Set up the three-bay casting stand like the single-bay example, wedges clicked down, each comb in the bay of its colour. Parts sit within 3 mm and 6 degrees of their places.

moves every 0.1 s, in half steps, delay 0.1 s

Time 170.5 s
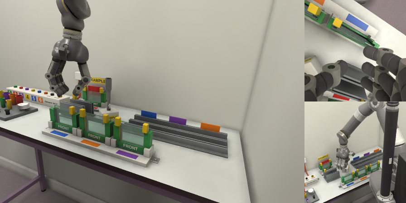C518 R422541409488599499401488500022t500476676i530522678m500521678r470522678e438404339

R480508562503588501500
R478508563503588501500
R478508563502588499500
R478508563500588500500
R478510563500588500500
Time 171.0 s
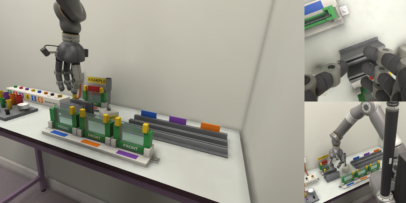C518 R416544429493599510441488580022t500476676i530522678m500521678r470522678e423410350

R480512562502588499500
R478512563502586499500
R478514563502584499500
R483518554502574499500
R487518536502552499500
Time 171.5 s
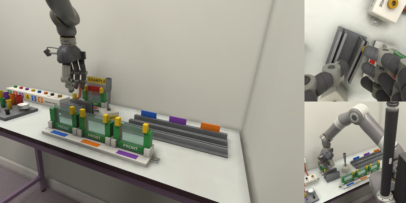C518 R410547446502599512519488597022t500476676i530522678m500521678r470522678e406421360

R494514519502530499500e469526514
R499506507
R500502500500502500500
hold
hold
